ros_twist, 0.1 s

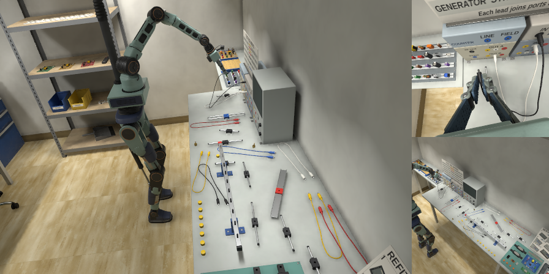R 638 284 200, 45 10 -89, 20 -98 -1, 11. Base. Camera 457 -1773 994, -1 84 -55, 99 -6 -10

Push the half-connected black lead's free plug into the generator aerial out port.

twist: {linear: {x: 0.122, y: 0.116, z: -0.156}, angular: {x: -0.01, y: -0.01, z: -0.51}}
gripper: {position: 0.000}
cmd_vel: {linear: {x: 0.000, y: 0.000}, angular: {z: 0.00}}
